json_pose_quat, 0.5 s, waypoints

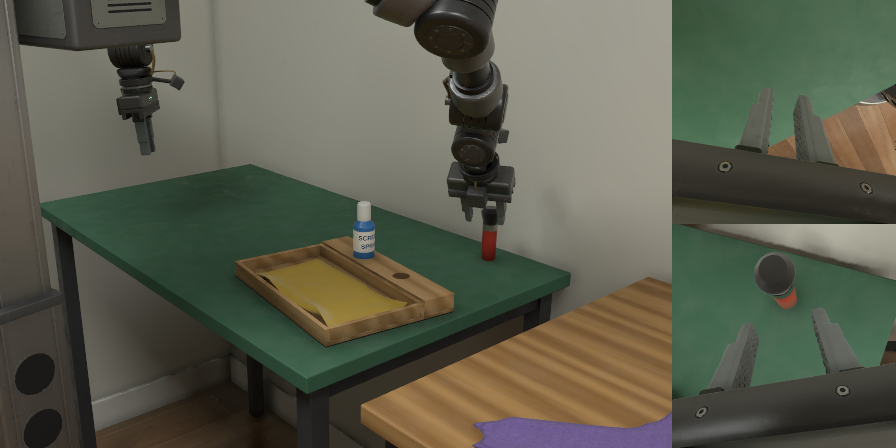R 637 -397 106, 55 18 -82, 31 -95 0, 49. L 403 296 177, 5 -7 -100, -82 -57 0, 20. Base. Camera -605 -1078 553, 73 61 -32, 64 -77 -1
{"right": {"position": [0.637, -0.397, 0.106], "rotation": [0.048, -0.942, -0.148, -0.297], "gripper": 0.049}, "left": {"position": [0.403, 0.296, 0.177], "rotation": [0.020, 0.885, -0.463, 0.040], "gripper": 0.020}, "base": [0.000, 0.000, 0.000]}

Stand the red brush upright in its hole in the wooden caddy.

{"right": {"position": [0.689, -0.381, 0.052], "rotation": [0.045, -0.942, -0.150, -0.298], "gripper": 0.042}}
